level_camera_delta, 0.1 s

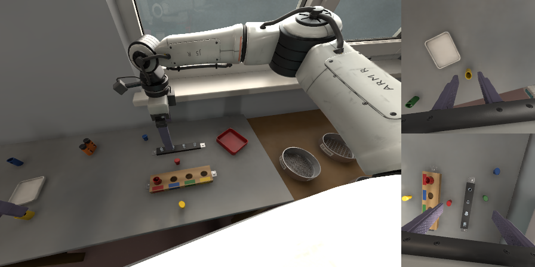R -118 369 325, 0 100 0, -18 0 98, 128. L -538 428 76, 0 100 0, 100 0 3, 50. Base. Camera 492, 0 76 65, 100 0 0

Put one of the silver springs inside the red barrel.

R500507500500500500500 L500500500 B500500500
